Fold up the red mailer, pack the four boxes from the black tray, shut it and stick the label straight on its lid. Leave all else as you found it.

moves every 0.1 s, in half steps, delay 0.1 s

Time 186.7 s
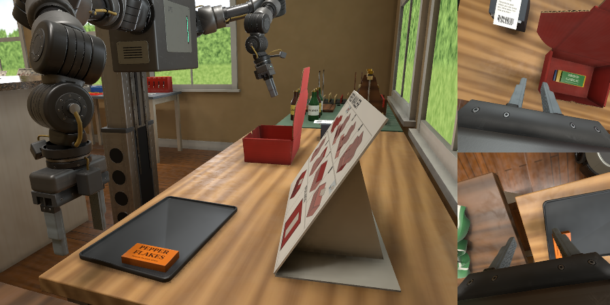C515 R434571377500600500536500593074e408472426 L546538601532594489468500405030e552443653

hold
R498500502
hold
hold
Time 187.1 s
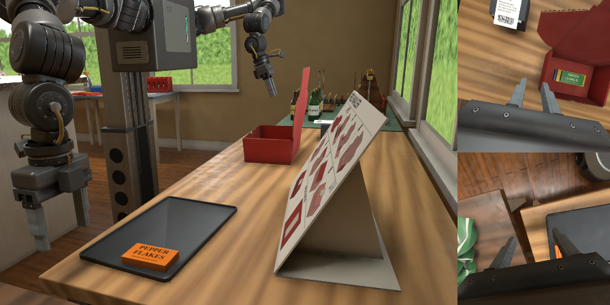C515 R429571378500600500536500593074e405470426 L546539601532594489468500405030e552443653

R525500492
R550498483
R565500478
R555500480
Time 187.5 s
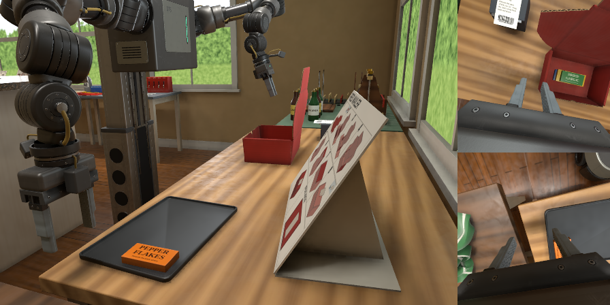C515 R435571376501600500536499593074e414474426 L546538601533594489468500405030e552443653

R534500488
hold
hold
hold
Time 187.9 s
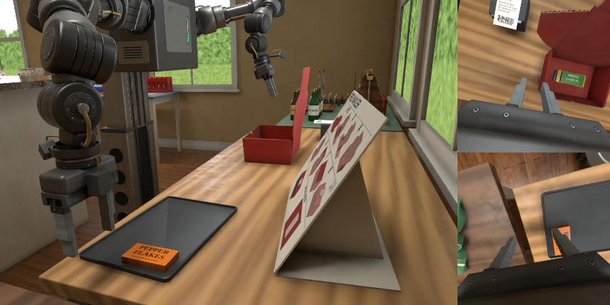C515 R441571374500600500536500593074e419475426 L546538601532594489468500405030e552443653

hold
hold
R502500500
R502500500
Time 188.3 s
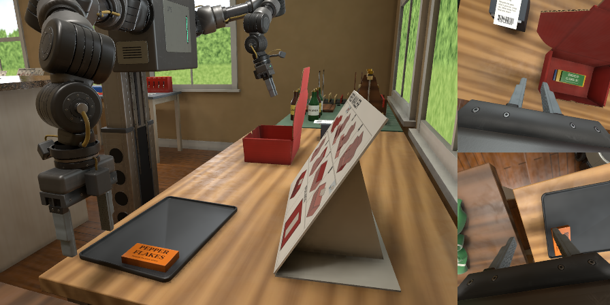C515 R441571374500600500536500593074e419475426 L546539601532594489468500405030e552443653

hold
hold
hold
R529502489
